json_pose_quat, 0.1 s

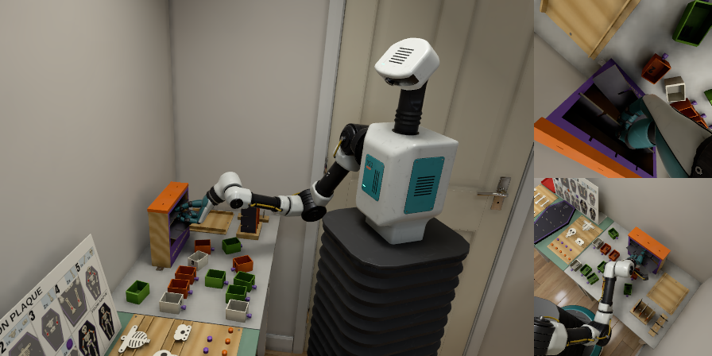R 552 -439 165, 96 -28 -8, -7 3 -100, 0, tips 15 41 124, 23 54 125, 7 55 125, -10 43 56, -22 42 51. Base. Camera 666 820 831, -31 -87 -39, -95 31 5
{"arm": {"position": [0.552, -0.439, 0.165], "rotation": [0.410, -0.436, 0.590, -0.542], "gripper": 0.000, "thumb": [0.015, 0.041, 0.124], "index": [0.023, 0.054, 0.125], "middle": [0.007, 0.055, 0.125], "ring": [-0.010, 0.043, 0.056], "little": [-0.022, 0.042, 0.051]}, "base": [0.000, 0.000, 0.000]}

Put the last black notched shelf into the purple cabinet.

{"arm": {"position": [0.554, -0.439, 0.165], "thumb": [0.016, 0.054, 0.119], "index": [0.022, 0.048, 0.123], "middle": [0.006, 0.049, 0.123]}}
